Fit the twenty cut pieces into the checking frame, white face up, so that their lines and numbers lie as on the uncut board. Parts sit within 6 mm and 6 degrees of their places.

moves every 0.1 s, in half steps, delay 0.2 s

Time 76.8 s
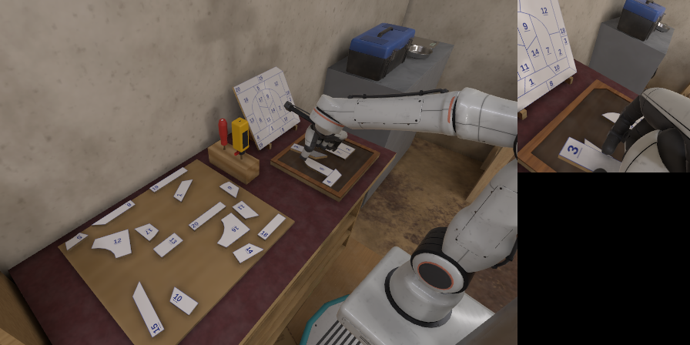C542 R546658451476596513553502585011t525544655i525588656m509564589r485560580l469560572e615565340

R588520557502508498500
R588522557502508498500
R588522559502508498500
R590524559502508498500
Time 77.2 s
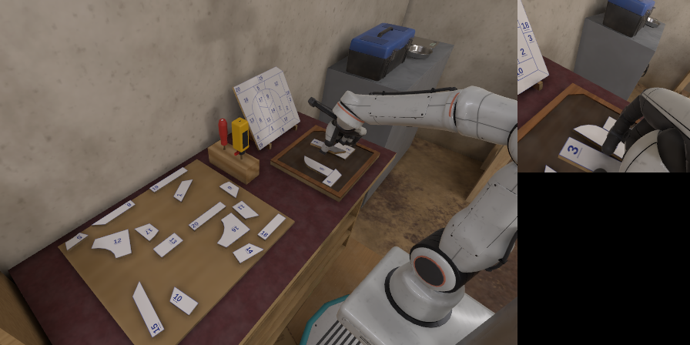C542 R566662464476596514557502582011t525544655i525588656m509564589r485560580l469560572e613565340

R588526557502508498500
R588528557502508498500
R584530556502508498500
R578534552502508498500
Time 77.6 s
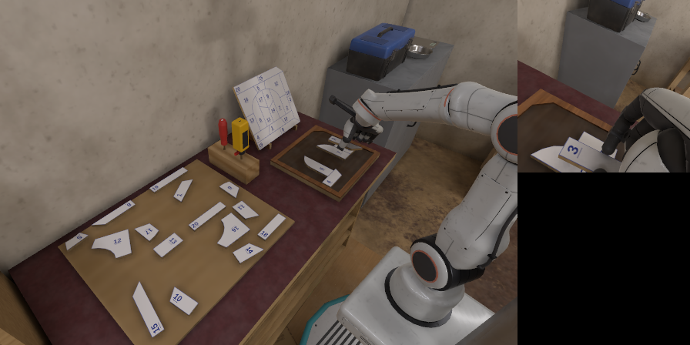C542 R585668476477596515561502579011t525544655i525588656m509564589r485560580l469560572e610565346

R559532540
R538526525
R519514513
hold
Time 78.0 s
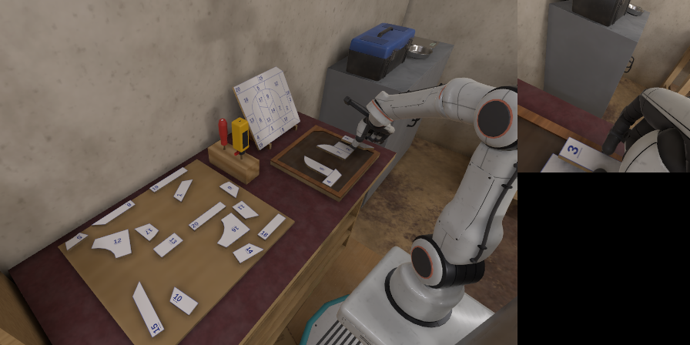C542 R599675486478596516563502577011t525544655i525588656m509564589r485560580l469560572e609565356

R500498502502502498500
R500500500502502498500
hold
hold
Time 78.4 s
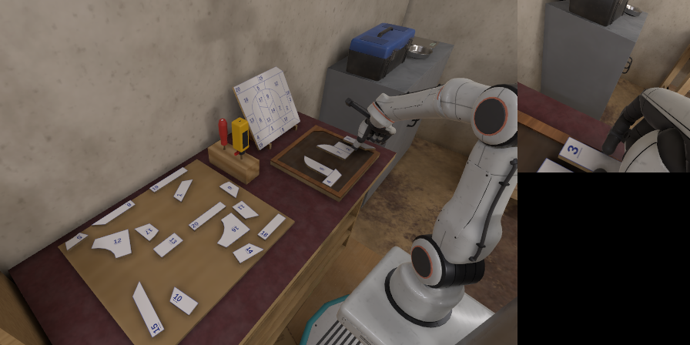C542 R601676487478596517564501577011t525544655i525588656m509564589r485560580l469560572e609566358

hold
hold
R498500498
R496500498
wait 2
